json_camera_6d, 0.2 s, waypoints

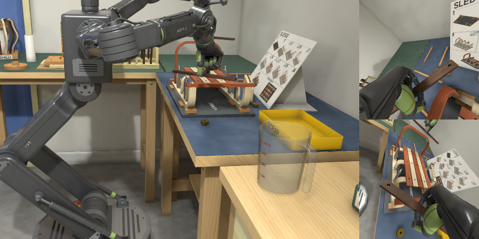R 83 -142 1264, -4 95 32, 43 -27 86, 9, tips 18 30 107, 18 62 108, 6 45 62, -10 43 56, -22 42 51. L 134 -366 1700, -4 94 33, -43 28 -86, 9, tips 18 -30 107, 18 -62 108, 6 -45 63, -11 -42 56, -22 -42 51. Base. Camera 1264, 4 -94 -33
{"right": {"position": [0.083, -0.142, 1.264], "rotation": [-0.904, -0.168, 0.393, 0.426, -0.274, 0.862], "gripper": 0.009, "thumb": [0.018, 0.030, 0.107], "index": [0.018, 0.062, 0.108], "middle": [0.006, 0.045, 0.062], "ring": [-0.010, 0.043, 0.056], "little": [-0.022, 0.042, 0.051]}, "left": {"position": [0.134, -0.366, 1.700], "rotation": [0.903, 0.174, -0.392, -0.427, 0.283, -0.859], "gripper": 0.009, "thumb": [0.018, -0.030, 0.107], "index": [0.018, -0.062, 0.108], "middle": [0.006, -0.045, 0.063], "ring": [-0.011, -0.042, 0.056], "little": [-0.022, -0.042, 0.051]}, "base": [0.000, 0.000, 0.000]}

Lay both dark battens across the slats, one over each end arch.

{"right": {"position": [0.095, -0.163, 1.305], "rotation": [-0.963, -0.121, 0.241, 0.268, -0.306, 0.914], "gripper": 0.000, "thumb": [0.018, 0.038, 0.102], "index": [0.020, 0.051, 0.103], "middle": [0.006, 0.045, 0.062], "ring": [-0.010, 0.043, 0.056], "little": [-0.021, 0.042, 0.051]}, "left": {"position": [0.124, -0.366, 1.647], "rotation": [0.966, 0.121, -0.229, -0.256, 0.310, -0.915], "gripper": 0.000, "thumb": [0.018, -0.038, 0.102], "index": [0.020, -0.051, 0.103], "middle": [0.006, -0.045, 0.063], "ring": [-0.011, -0.042, 0.056], "little": [-0.022, -0.042, 0.051]}, "base": [0.000, 0.000, 0.000]}
